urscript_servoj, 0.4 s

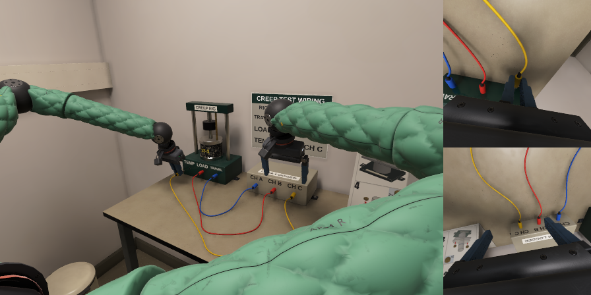R joints 130 60 -122 113 -85 77 -124, 745 -357 1042, 27 -3 -96, 12 99 1, 110. L joints 119 34 -125 104 91 -57 61, 840 125 933, 35 -4 -94, 12 99 0, 12. Torso joints 545. Base. Camera 23 -505 1388, 84 43 -33, 44 -90 -4
servoj([2.2621, 1.0434, -2.1242, 1.9748, -1.4756, 1.3369, -2.1556]) # right
rq_move(0) # right
servoj([2.0802, 0.5911, -2.1732, 1.8192, 1.5845, -1.0021, 1.0650]) # left
rq_move(227) # left
set_torso([0.545])
set_base([0.000, 0.000, 0.0000])

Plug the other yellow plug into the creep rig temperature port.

servoj([2.2641, 1.0422, -2.1233, 1.9761, -1.4746, 1.3389, -2.1538]) # right
servoj([2.0695, 0.5759, -2.1734, 1.7834, 1.5907, -0.9943, 1.0475]) # left
rq_move(255) # left
set_base([0.000, 0.000, 0.0007])
